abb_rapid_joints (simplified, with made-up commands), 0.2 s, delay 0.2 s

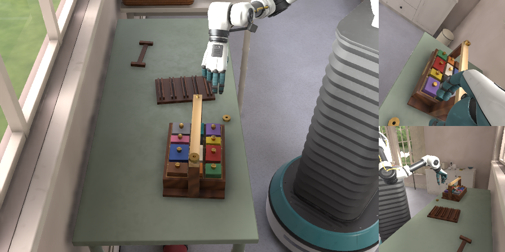R joints 7 44 109 58 -74 -18, 456 -357 181, 0 0 -100, 85 53 0, 41, tips 15 19 124, 24 75 126, 7 75 125, -10 40 66, -21 39 60. Torso joints 427. Base. Camera 1321 266 1030, -54 -47 -70, -66 75 0
MoveAbsJ [6.7,43.8,108.7,58.1,-74.4,-18.2], v10, fine, tool0;
g_MoveTo 40.8;
Set_thumb [14.9,19.1,124.1];
Set_index [23.9,75.0,125.7];
Set_middle [6.6,74.9,125.0];
Set_ring [-10.0,40.4,65.9];
Set_little [-21.4,39.2,59.7];
Set_torso [427.2];
Set_base [0.0,0.0,0.0];

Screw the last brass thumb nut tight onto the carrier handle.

MoveAbsJ [3.3,41.1,101.9,67.1,-74.5,-43.6], v300, fine, tool0;
g_MoveTo 41.5;
Set_thumb [14.9,18.3,124.9];
Set_index [23.9,75.1,125.6];
Set_middle [6.6,75.0,124.9];
Set_ring [-10.0,39.8,65.8];
Set_little [-21.1,39.0,59.4];
Set_base [-0.1,-0.1,0.0];
